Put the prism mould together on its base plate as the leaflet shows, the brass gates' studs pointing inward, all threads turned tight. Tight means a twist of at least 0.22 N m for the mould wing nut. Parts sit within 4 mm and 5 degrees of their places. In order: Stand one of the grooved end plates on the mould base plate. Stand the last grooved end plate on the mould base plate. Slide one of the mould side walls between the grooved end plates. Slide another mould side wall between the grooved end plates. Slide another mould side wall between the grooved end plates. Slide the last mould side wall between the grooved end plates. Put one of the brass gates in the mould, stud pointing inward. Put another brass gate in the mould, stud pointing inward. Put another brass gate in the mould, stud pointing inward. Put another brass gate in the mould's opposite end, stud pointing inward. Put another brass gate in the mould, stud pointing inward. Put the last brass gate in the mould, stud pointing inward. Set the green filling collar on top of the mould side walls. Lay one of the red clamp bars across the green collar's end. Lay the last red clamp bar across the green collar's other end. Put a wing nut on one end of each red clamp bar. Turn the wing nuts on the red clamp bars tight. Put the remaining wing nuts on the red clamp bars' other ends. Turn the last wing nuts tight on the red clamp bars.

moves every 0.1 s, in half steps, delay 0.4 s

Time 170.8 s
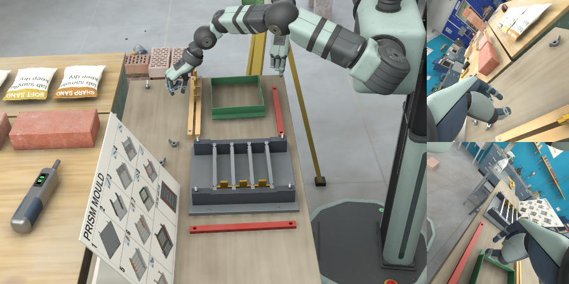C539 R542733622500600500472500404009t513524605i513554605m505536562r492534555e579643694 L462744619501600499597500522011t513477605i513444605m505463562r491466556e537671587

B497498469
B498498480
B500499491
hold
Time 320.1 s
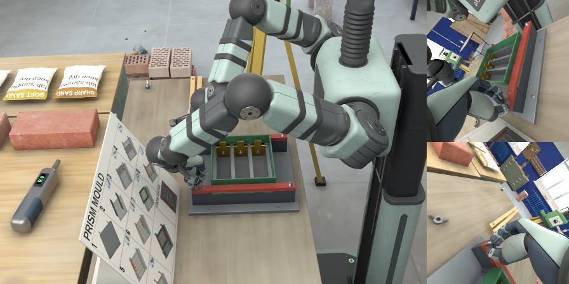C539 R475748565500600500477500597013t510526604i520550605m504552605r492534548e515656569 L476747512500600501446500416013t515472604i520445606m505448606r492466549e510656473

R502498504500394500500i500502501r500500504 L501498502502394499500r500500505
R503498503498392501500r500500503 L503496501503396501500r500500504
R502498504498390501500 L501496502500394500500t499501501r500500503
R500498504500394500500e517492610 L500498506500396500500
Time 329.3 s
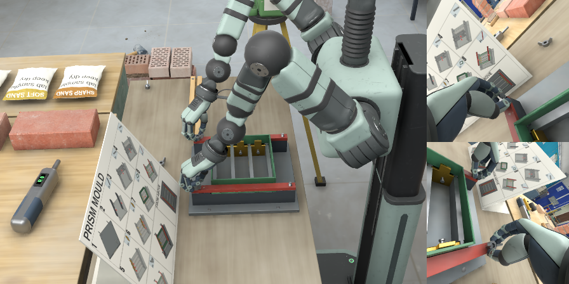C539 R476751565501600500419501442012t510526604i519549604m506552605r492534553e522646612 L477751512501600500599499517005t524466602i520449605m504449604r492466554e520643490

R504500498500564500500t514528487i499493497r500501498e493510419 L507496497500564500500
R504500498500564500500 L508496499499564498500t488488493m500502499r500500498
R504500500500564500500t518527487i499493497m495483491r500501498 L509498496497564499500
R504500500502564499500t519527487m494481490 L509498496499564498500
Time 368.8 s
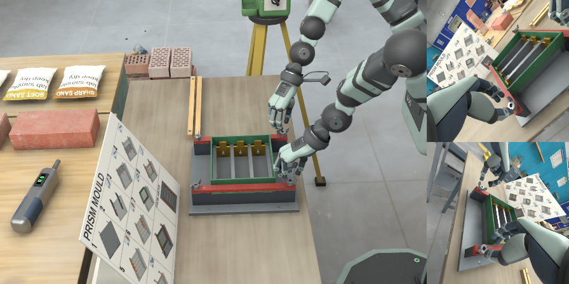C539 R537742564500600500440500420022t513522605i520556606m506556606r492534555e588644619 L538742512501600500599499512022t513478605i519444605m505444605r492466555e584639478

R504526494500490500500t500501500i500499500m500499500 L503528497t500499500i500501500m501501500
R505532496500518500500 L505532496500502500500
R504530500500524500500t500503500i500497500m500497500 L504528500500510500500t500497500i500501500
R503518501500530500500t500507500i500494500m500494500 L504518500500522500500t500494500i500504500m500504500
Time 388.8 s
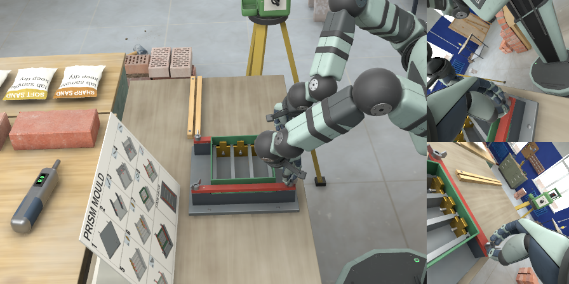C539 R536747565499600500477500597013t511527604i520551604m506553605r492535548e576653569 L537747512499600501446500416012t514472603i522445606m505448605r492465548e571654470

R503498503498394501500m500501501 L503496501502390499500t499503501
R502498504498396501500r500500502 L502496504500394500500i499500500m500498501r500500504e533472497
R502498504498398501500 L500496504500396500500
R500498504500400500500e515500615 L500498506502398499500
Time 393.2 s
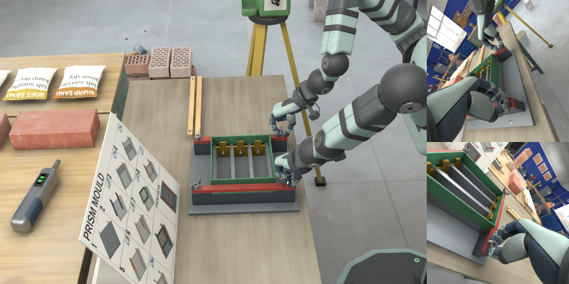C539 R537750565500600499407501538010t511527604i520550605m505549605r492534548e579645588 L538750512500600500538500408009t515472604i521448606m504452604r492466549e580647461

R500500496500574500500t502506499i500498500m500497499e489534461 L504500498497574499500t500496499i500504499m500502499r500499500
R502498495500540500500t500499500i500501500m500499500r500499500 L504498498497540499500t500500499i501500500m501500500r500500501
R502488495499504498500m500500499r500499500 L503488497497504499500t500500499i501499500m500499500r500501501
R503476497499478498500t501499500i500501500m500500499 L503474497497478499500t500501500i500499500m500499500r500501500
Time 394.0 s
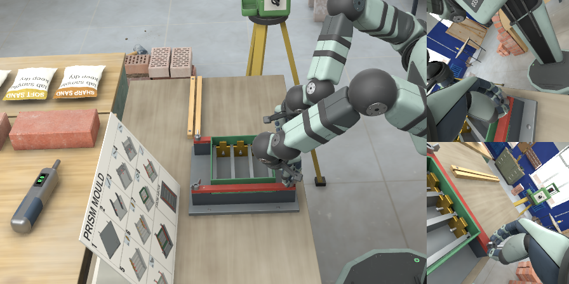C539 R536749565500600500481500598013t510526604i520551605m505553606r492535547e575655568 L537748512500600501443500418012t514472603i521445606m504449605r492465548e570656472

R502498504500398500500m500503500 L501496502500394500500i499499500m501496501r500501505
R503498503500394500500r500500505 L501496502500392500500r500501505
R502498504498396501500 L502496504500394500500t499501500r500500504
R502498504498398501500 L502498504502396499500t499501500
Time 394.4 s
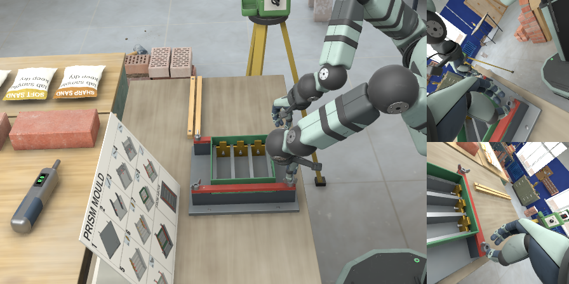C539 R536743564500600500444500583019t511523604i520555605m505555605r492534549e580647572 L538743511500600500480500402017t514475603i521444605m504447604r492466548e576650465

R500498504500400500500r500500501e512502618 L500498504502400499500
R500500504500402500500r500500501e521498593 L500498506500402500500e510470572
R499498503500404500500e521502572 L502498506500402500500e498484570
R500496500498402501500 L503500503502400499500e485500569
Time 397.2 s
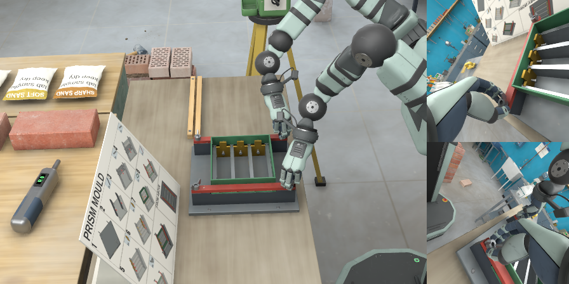C539 R537750565500600500524500403014t512526604i520553606m505552606r492534555e575655613 L538750512500600500546500589016t513474604i520444606m505447605r492466555e577650506

R501498497501598502500t504519493i499493498m500491496r500500498 L497496510503604503500t500482494i500516495m499506496r500500497e497490387
R501498497499590503500m500492497r500500498 L497496514503596503500i501517496m500504498e508488404
R501498497498586501500r500500498e496474437 L499496520503594501500r500500498e517488424
R502498499498588501500t507520494i500496499m499494498r500500498 L503494523503594501500t500491497r500500498e513500421
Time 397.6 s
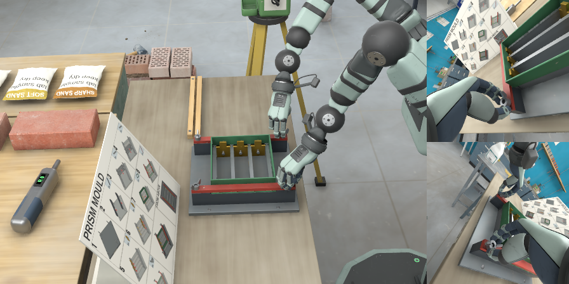C539 R537750565501600500456501410012t511526604i520550604m505551605r492534553e581652619 L538750510501600498593500538017t515475604i518439607m505451604r492466555e579644497

R502500499498588501500e484488403 L506494526504596500500i503509497m500501500r500500498e502520409
R501500497501592502500t508520493i499495498r500500498e473510412 L506496515502598499500t503493498i501507498m500504499r500500498e495534407
R501500497501596502500e472518405 L509498511501600497500i500508498m500505498r500500498e489538431
R501500497501600502500 L513500510501606497500t504494498m500506498r500500498
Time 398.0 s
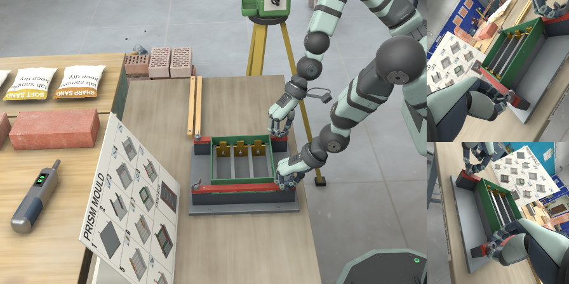C539 R537750564501600501413501450011t509525604i519548604m506549604r492534551e582646612 L537751508500600497598499480000t514464601i516448605m505457601r492466552e581641478

R501500497500602500500t507519493r500501499 L516500508499608498500t505493498i499510497m499507497r500499498
R501500497500606500500 L519500503499610498500m499508497
R501500497501608502500 L520502502498614496500t505493497i499511496r500499499
R503500497503606501500 L521504498497612497500t503493497i499511496m500505498r500499499
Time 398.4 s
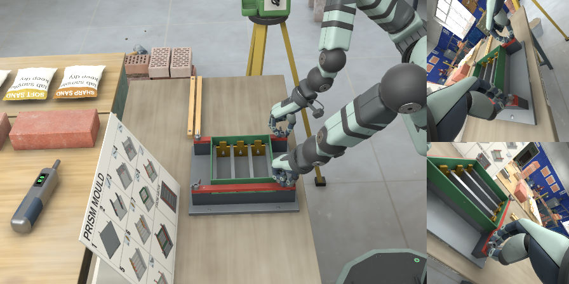C539 R537750565501600500403501523010t510526604i520548604m505549604r492534549e579645593 L536750511499600499554500416000t512462601i519450605m505455603r492466550e581646461

R503500497500600500500t506514496i499496499m500496498r500501499 L521504494497604497500t502495498i499508497m500503498
R503500497500572500500t502505499i500499500m500498499r500500499 L519502488497574497500t501499499i500502499m500501499
R502498495500536500500t500499500i500500499m500500499r500499500 L515500485498538496500t502501500i500499500m500501499r500501501
R504486494502500499500i500501500m500501500r500499501 L512490482498500496500t503502501i500499500m500501499
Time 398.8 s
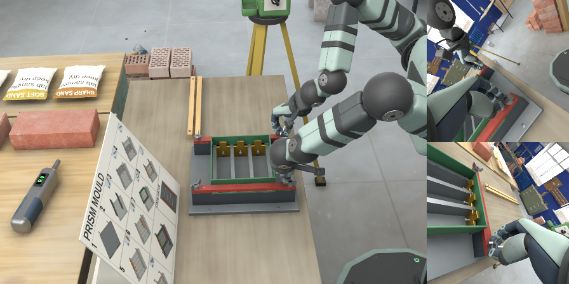C539 R536750565500600500446500584010t510527604i519548604m505549605r492535548e577650574 L536750513498600500478500402000t511461601i520450606m504456604r492465548e574653463

R504474494502476499500t500499500 L510476483498474496500t503503501i500499500m500501499
R504464494500464500500i500501500m500501500 L509466485498464496500t503504502m501502499
R505464496500458500500t500497500i500503500m500503500 L507462491499458498500t503505501i499498500m501500499
R503478501500434500500t501497500i500505500m500505500r500500503 L502476499500434500500t501509502i500495500m501493500r500500502
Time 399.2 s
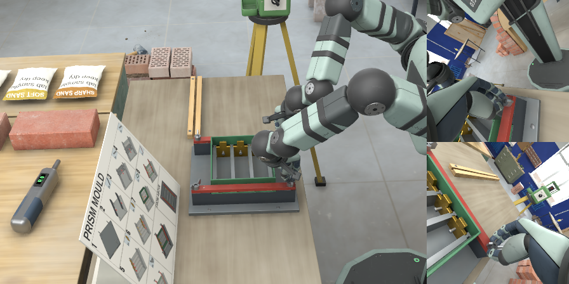C539 R536750565500600500485500599012t510525604i520549604m505551605r492534548e574656568 L537749514499600501439500421000t508459600i520448606m503453605r492465548e569656472

R500494504499410498500t502498500i500505501r500499505 L499492503499408498500t501511503i500496500m501492501r500500504
R500500504499396498500t502499500i500504501m501503500 L499498503501394497500t501510502m501493501r500501505
R502500504500396500500r500500504 L501496502502392499500t501507502r500500504
R503498501498396501500 L503496501500394500500t501505501r500500503e533472495
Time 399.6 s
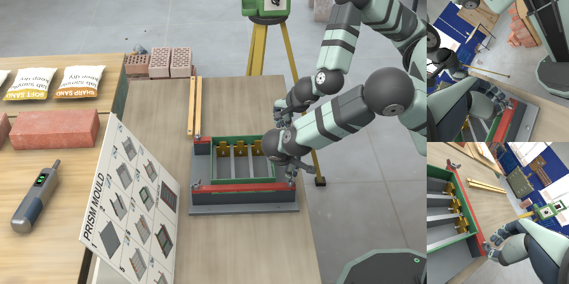C539 R537743564499600500457499590016t510524604i520551604m505553605r492534548e578649571 L538743511500600500465500406003t511464601i519446606m504452604r492466548e575651466

R503496501498398501500r500500502 L502496504500396500500m500499500r500500502
R500498504498400501500i500501500r500500501e516498614 L500496506500398500500
R499500507500400500500e527496586 L500498506500398500500t500501500m500499500e505470576
R500498504501400502500e521504573 L502500506502400499500e491486573
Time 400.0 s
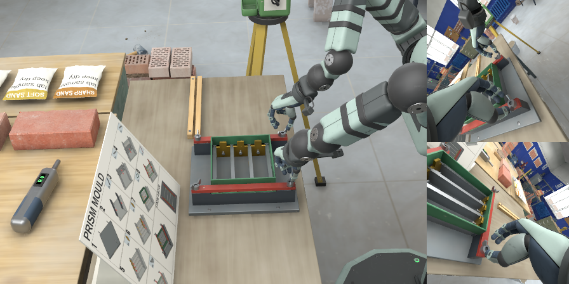C539 R537743564501600501407500537021t512522604i520556605m505557605r492534554e583642583 L538743511501600500540500408019t512476604i519443606m505444605r492466554e583645459

R500496500499400503500 L503500503503400501500e477502572
R500496500500402500500 L503500503502400499500e478508593
R501498502500400500500 L502500504501398497500
R501500502500398500500 L502500504501396497500
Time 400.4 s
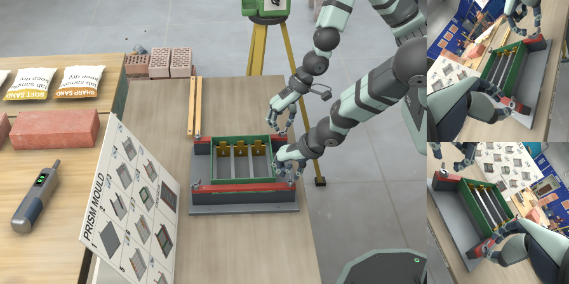C539 R537743565501600501406501465022t512522604i520557605m506557605r492534555e586640605 L538743512501600499592499460022t513478605i519443606m505444605r492466555e587638468

R503500501500396500500 L503502501499394498500
R503500497500392500500 L504502498499390498500
R502500495500394500500 L503502497500392500500
R503500497502416499500 L503500497500414500500
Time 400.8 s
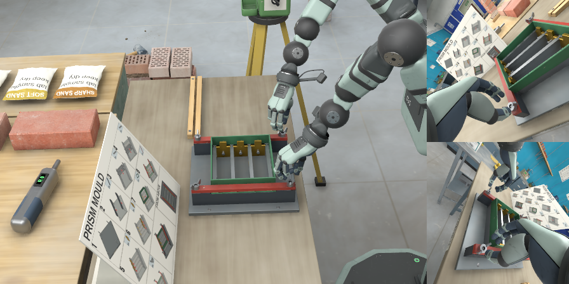C539 R537743565500600500453500412022t512522604i520557605m506557605r492534555e587646619 L538743512501600500595499532022t513478605i519443606m505443605r492466555e584638487

R504498498502458499500 L504500498500458500500
L504498498
L504498500500500500500
R504498498 L504498498
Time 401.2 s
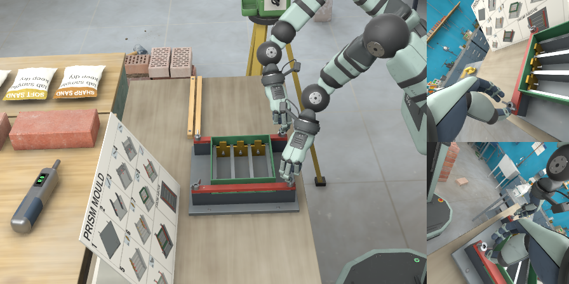C539 R536743565499600500528500404022t512522604i520557605m506557605r492534555e578652615 L538743512500600500544500590022t513478605i519443606m505443605r492466555e582644505

hold
R499508498t500502500i500499500 L499500498500522500500
R501522497500498500500t501506499i500497499m500498499r500500499 L499500498500564500500e509478470
R504530498t501500500i501500500m500501500r500500501 L504498498501592502500
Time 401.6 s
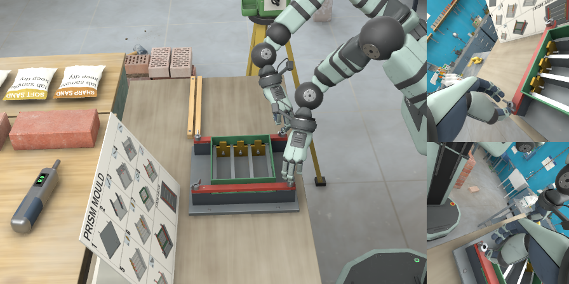C539 R537743565500600500537500407022t512522604i520557605m506557605r492534555e576652612 L538743512500600500535500594022t513478605i519443606m505443605r492466555e581647507

R503532497500498500500t501504499i500498500m500498500r499500500 L506496498501602502500
R503524497500506500500t500499501i500501501m500500501r500500501 L503496497501604502500
R502512499500524500500t499502501i500497501m500496501 L501498497501604502500
R502502499500534500500t499497501i500495500m500496501 L501498497501598502500e494500373
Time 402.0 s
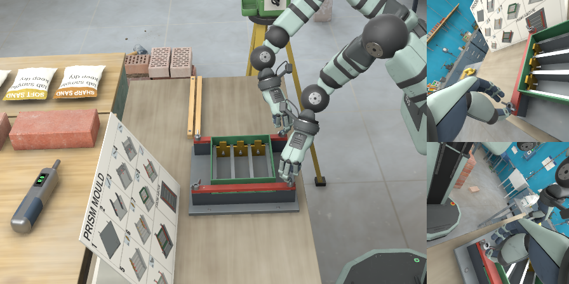C539 R536746565500600500538500407018t513525604i520555605m506556604r492534555e575654611 L538743512501600499561500579022t513478605i519443606m505443605r492466555e582644505

R502498499500536500500t500498500i500493500m500495500 L500496496499594503500
R502498499500544500500i500498500m500494500 L500502494499578503500i500501500m500501500
R500498500501570502500t501509498i499496498m500497498r500500499 L500518496499546503500
R501498502501592502500t501516496i499494497m499494497r500500497 L502530499t500499500i500502500
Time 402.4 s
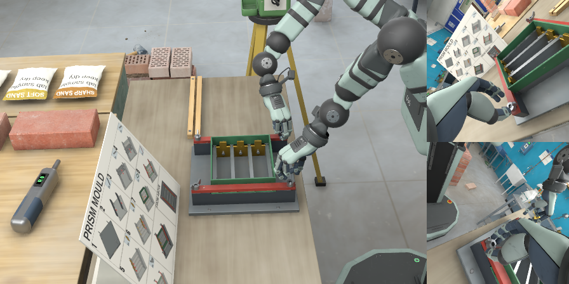C539 R537751565500600500528500404017t513525605i520554606m506554606r492534556e574656612 L538743512501600500599499515022t513478605i519443606m505443605r492466555e585638489

R502498504498602501500m499495497 L502534504
R503498501498602501500t502513497 L502528504500504500500t500498500i500504500m500502500
R500498500500604500500t504513496m499491495r500500498 L501516497500520500500t500495500i500506499m500505500
R499498498502602499500t507514496i499495499m498486494r500500498e501470439 L501504493500532500500i500507499
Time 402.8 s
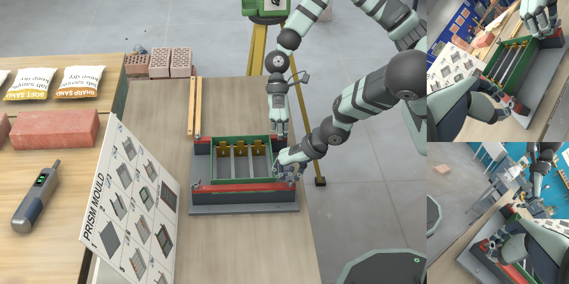C539 R537751564500600500495500400015t513523605i520550606m506551606r492534556e578654617 L538744511500600500596500471022t513478605i519444606m505444605r492466555e583642466

R498500501503598501500t507517494i499495498m498486494r500500498e493474421 L500500496500536500500t500495500m500505500
R497500503503592501500t508520494i499495498m497484494r500500498e489480403 L502500499500536500500t500499500i500502500m500501500
R496502510503592501500r500500498e479498407 L502500499498554501500t500493498i499506498m500502499r500500499
R497502514503596501500r500500498e473514412 L503502501497578499500t501486495i498510496m500505497r500500497
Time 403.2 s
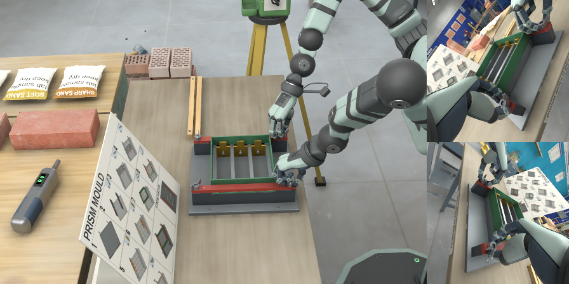C539 R537750564501600499422500437015t507526604i520548604m508559607r492534552e582648616 L538750512500600500592500461015t513475605i520448605m505447605r492466555e579647464

R499502520504600498500i499497499m496484494r500501498e479518401 L503502501497596499500t501483493i498512495m500506496e496536458
R501502523506606498500e488518392 L503502503496604502500i498513496m500505498
R505502528506610498500m495486494r500501499 L506502504496608502500t500487495i498514496m500503499r500500498
R509502518502608499500t500507497i499494498m498493497r500501499 L509500505498608501500t501490497i497517495r500500498
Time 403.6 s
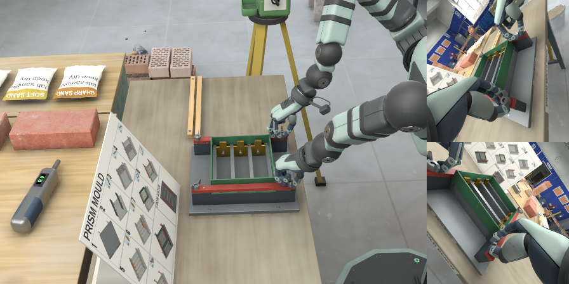C539 R537750562500600498401500489007t512532603i519544603m509558607r492534550e580644599 L538750511500600500577500437012t513473605i520446606m505450605r492466555e581651453

R513502512503606497500i499494498m499492496 L510500503497608499500t502490496r500500498
R517502506502606495500 L511500500497608499500r500500498
R518502501500584496500t498503498i499495498m499494497 L510500498497586499500t502495498i499507498r500500499
R519502499500552496500t497494502i500501500m499500500r500499503 L512502497497552499500t501500500i501500500m500499500r500500501
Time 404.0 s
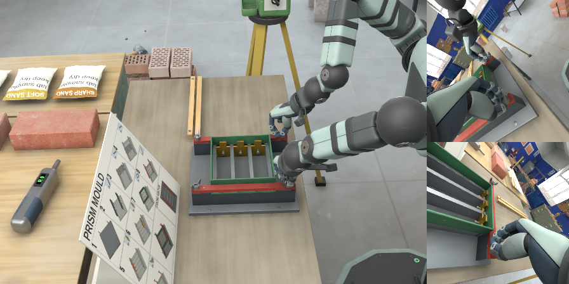C539 R535750563499600499425500566000t516540601i519546604m506549604r492535548e577648579 L537750512499600500505500400005t512467603i521445606m505456602r492466552e578656450

R520494496500514496500t497485504i500508501m500506501r500498507 L511492495497514499500t500501500i501500500
R519480494501484497500t496482504i501509501m500507501 L512478493497484499500i501500500m500498500
R517468493499466498500t493480504i500508500m500507500r500500505 L511466495500466500500i500500499m500498500
R511464495499462498500t493483502i499504499m500503500 L510462498499462498500t500501500m500498500
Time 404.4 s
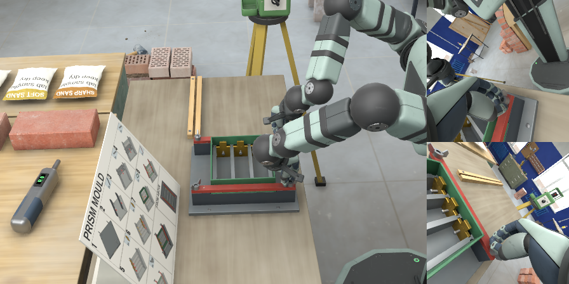C539 R534750565499600500482500598000t516540600i520547605m505549604r492535547e574655569 L536750513500600501442501419006t512468603i519444606m505456602r492466550e570658463

R502474499499444498500t498495500 L502470499499444498500t500506500i500497499m500493501r500500501
R497490503499418498500t501501500i499499500 L496488502499414498500t500507501i500499500m500492502r500500503e536494440
R497500503499402498500i500498500 L497496503500398500500t501506501m500492503r500500503e542494438
R501498502498396501500 L501496502500392500500t501504501i500502500r500500503
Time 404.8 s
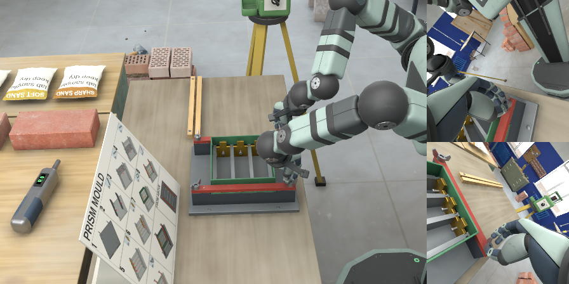C539 R537745565499600500470499595023t513523605i521558606m505557605r492534555e576652570 L538745512499600501453500412008t512469603i520443606m505454602r492466551e572656462

R503496503498396501500 L505496502502392499500
R504498505498400501500t500501500 L504496505502396499500m500498501
R502500504500402500500e513498611 L502496504500398500500t500501500m500499500
R500500504500406500500e523494588 L500498504500404500500e494466561
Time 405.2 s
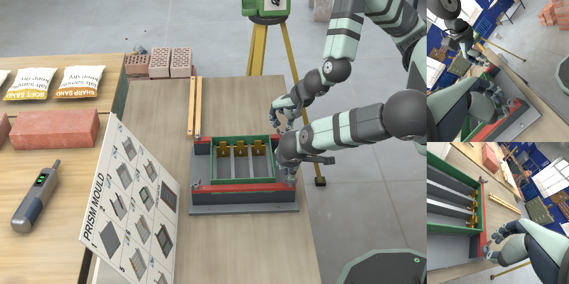C539 R536743564501600501420500560024t512521605i520557605m505557605r492534555e581644578 L538743511500600500513500401020t512476604i520442606m505446604r492466554e580654450

R499498503499408503500e525494567 L500498506503406501500
R500496500499408503500e515508569 L502498506503408501500
R501496502500410500500 L504498505502410499500e489470632
R502498504500406500500 L504500505501406497500
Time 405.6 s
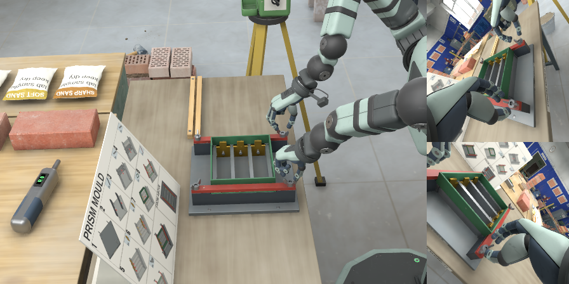C539 R537743564501600500400501501023t513522605i520557605m505557605r492534555e584641599 L538743511501600499572499431021t513477604i520443605m505444605r492466555e585648451

R501500502500402500500 L502502504501400497500e491500631
R500500500500398500500 L501502502501394497500
R499500498500396500500 L502502499502392499500
R501500497500394500500 L503500497500422500500
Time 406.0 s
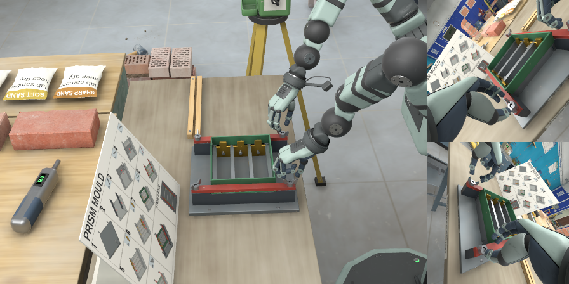C539 R537743564500600500426500433023t513522605i520557605m505557605r492534555e588642614 L538743512500600500600500499022t513478604i520443605m505444605r492466555e583640473

R503498497502394499500 L503500497500464500500
R505498496502424499500
R505498496500468500500 L503498497
hold
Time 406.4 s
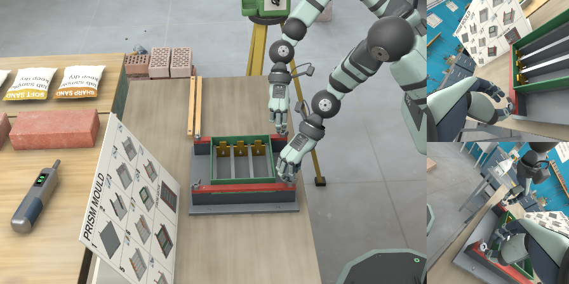C539 R536743565500600500492500400023t513522605i520557605m505557605r492534555e583649619 L538743512500600500574500568022t513478604i520443605m505444605r492466555e582642497

R505498502500500500500
hold
R502500499500502500500
R501500497500528500500 L501500497500480500500
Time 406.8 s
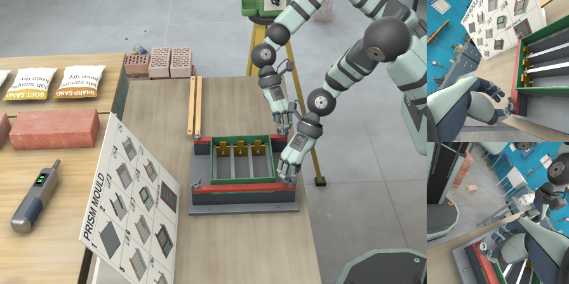C539 R536743564500600500535500406023t513522605i520557605m505557605r492534555e576652612 L538743512500600500568500573022t513478604i520443605m505444605r492466555e581643500

R501500497500564500500 L503500497500452500500
R502496499500586500500 L504500498500436500500
R503496501500592500500 L503500501499434498500i500501500
R502498499500592500500 L502510499499452498500
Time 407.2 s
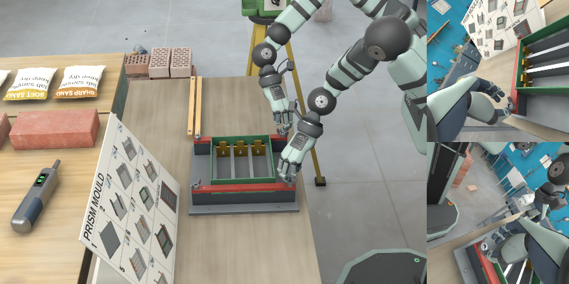C539 R536743565500600500533500405023t513522605i520557605m505557605r492534555e576653612 L538743512500600500567500574022t513478604i520443605m505444605r492466555e581643500

R501500497501590502500m500499500 L503524497500478500500i500501500
R503510497501566502500i500499500e507492497 L502532495t500499500i500502500
R503522497t500501500i500501500 L503532497t501493499i499504499m500503499r500500499
R502532499500506500500t500502500 L502522499500514500500t500499500i500502500m500502500r500500501
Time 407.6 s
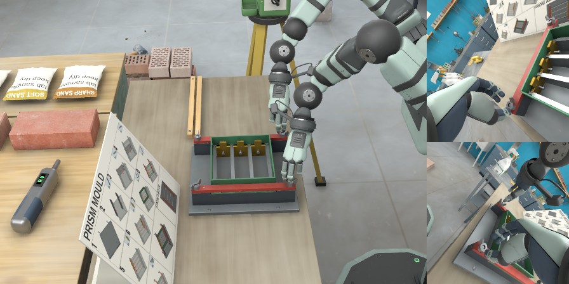C539 R537743565501600500472500404023t513522605i520557605m505557605r492534555e583648619 L538743512500600500529500596022t513478604i520444605m505444605r492466555e579648506

R501534502t500507498i500498500m500497499r500500499 L500510500500530500500t500497500i500505500m500504500
R502522499500512500500t500502500i500499500m500498500r500499500 L502500499501538502500t499503501m500503501r500500501
R503508497500526500500t500499500i500496500m500495500 L504500500501540502500i500504500m500504500
R502500495500536500500i500496500r500500501 L504500498502560499500t500502500i499500500m500505500
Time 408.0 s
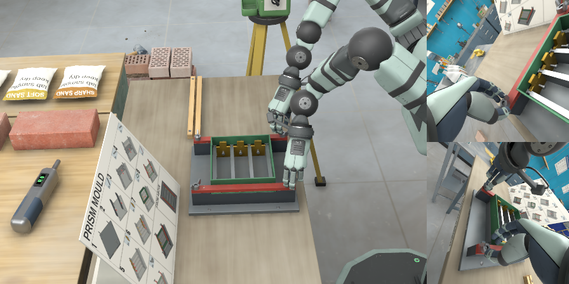C539 R537746565500600500439500421022t513522605i520557605m505556605r492534555e585646619 L538750512500600500525500597016t513475604i520447605m505445605r492466555e575653508

R503498497500540500500m500495500 L502500499502588499500t501489497i499506498m500504498r500500499e510472455
R502498499501530502500i500496500m500495500 L501500502501604502500t502477492i498511496m500508495r500500497
Ri500496500m500495500 L502500504501608502500t504469486i498517493m499512493
R502500499500524500500i500496500m500500499 L501498502501604502500t503472487
